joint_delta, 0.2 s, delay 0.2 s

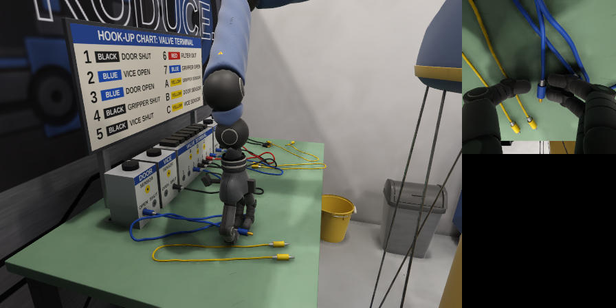R joints 83 17 -124 98 -55 -8 -77, 634 -17 855, -6 3 -100, -40 -92 0, 27, tips 0 -25 158, 15 24 160, -15 24 160. Torso joints 938. Base. Camera 673 595 1287, -3 -94 -33, -100 3 0

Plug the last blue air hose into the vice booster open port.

R498501499496504501491499i500500500m500499500 B500500500
